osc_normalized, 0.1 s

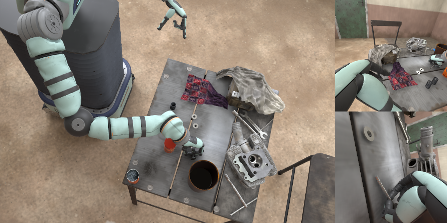R 657 -364 1, 15 -41 -90, 94 35 0, 0, tips 15 30 90, 16 44 92, 5 36 58. L 449 11 173, -3 -75 -66, -99 -4 10, 60, tips 13 11 103, 13 -88 104, 6 -36 62. Camera 589 -713 1198, -6 38 -92, 95 30 6

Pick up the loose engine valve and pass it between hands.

[-0.001, 0.002, 0.026, 0.023, 0.018, 0.014, 0.99, 0.000, 0.000, 0.000, 0.000, 0.000, 0.000, 0.000, 0.000, 0.000, 0.011, -0.021, 0.004, -0.002, -0.019, -0.028, -0.27, 0.000, -0.038, 0.000, 0.000, 0.031, -0.012, 0.000, 0.000, 0.000]
